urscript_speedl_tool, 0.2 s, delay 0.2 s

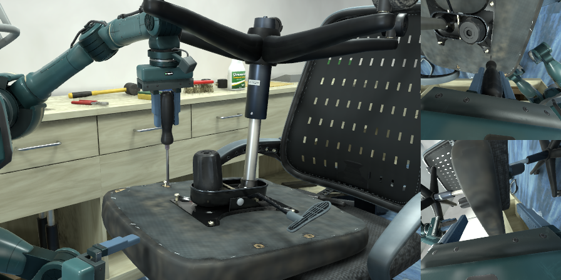R -142 381 639, 59 9 80, -8 100 -5, 110. L -97 154 879, -2 99 12, -91 4 -42, 30. Camera 988, 0 22 98, 100 1 0

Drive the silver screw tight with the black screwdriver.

speedl(in_tool([0.000, 0.000, 0.000, 0.00, 0.00, 0.00]), a=5) # right
rq_move(1) # right
speedl(in_tool([0.012, -0.040, 0.010, -0.05, -0.01, 0.00]), a=5) # left
rq_move(255) # left
